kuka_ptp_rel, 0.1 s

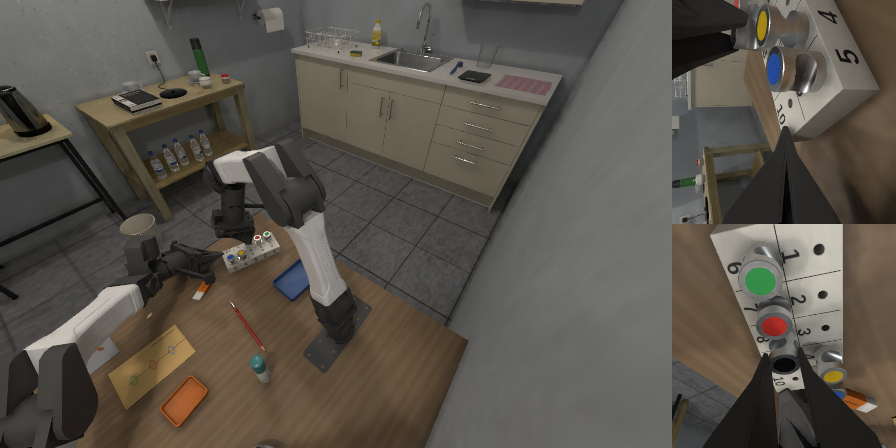R joints -5 20 95 61 76 -73, 425 -332 59, 11 23 -97, -93 36 -2, 21. L joints 43 69 49 1 57 73, 466 -255 31, 16 -90 -40, -7 40 -92, 0. Camera -110 -65 649, 44 -57 -70, -79 -61 0

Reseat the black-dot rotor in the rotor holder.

R: PTP_REL {A1 0.00, A2 0.27, A3 0.17, A4 -0.30, A5 0.02, A6 0.00}
R: GRIP(31.6)
